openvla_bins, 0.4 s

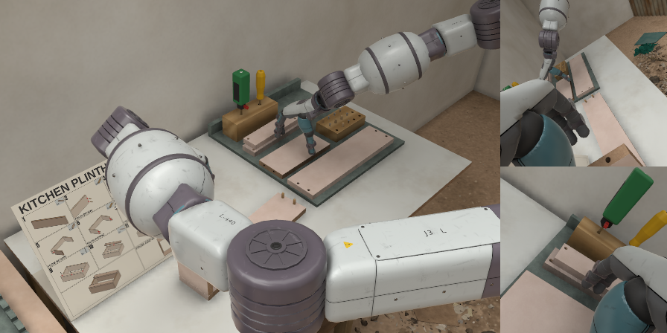R 141 -81 1683, 1 77 63, -69 -45 56, 113, tips 22 -8 153, 33 124 155, 9 127 154. L -132 70 1149, 0 76 64, -66 49 -58, 50, tips 21 -23 153, 30 -93 154, 6 -93 154. Base. Camera 1078, 0 -77 -63

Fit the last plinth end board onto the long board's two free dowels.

128 144 142 128 128 128 237 128 128 128 128 128 128 128 127 128 128 128 128 128 128 128 106 128 128 128 128 128 128 128 128 128 128 128 128
